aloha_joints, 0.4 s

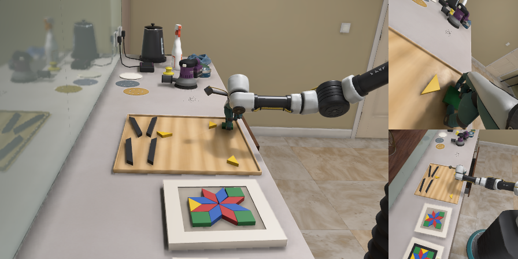R joints 24 41 57 -1 -89 92, 375 -675 6, 0 0 -100, -38 -93 0, 24, tips 17 19 106, 17 73 107, 6 43 71, -10 40 63, -21 40 57. Torso joints 447. Base. Camera 969 543 548, -32 -86 -38, -94 33 6
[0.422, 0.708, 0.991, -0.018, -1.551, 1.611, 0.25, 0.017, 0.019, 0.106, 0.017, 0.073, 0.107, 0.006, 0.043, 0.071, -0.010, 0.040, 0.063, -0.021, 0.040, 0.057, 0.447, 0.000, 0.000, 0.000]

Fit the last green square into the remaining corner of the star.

[0.418, 0.712, 1.006, -0.014, -1.564, 1.611, 0.10, 0.017, 0.024, 0.106, 0.017, 0.068, 0.106, 0.006, 0.044, 0.066, -0.010, 0.040, 0.060, -0.021, 0.040, 0.054, 0.447, 0.000, 0.000, 0.000]
